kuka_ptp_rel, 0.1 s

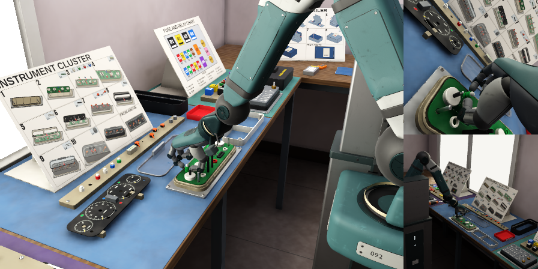R joints 103 23 131 -15 -12, -43 -471 23, -15 -6 -99, -6 -100 7, 9, tips 18 30 106, 19 62 108, 6 45 64. Torso joints 506. Base. Camera 679 -89 514, -82 -38 -43, -42 91 -1

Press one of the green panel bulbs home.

PTP_REL {A1 -0.03, A2 -0.11, A3 -0.06, A4 0.17, A5 0.02}
GRIP(8.8)
SET_middle({middle_x 0.0, middle_y -0.1, middle_z 2.7})
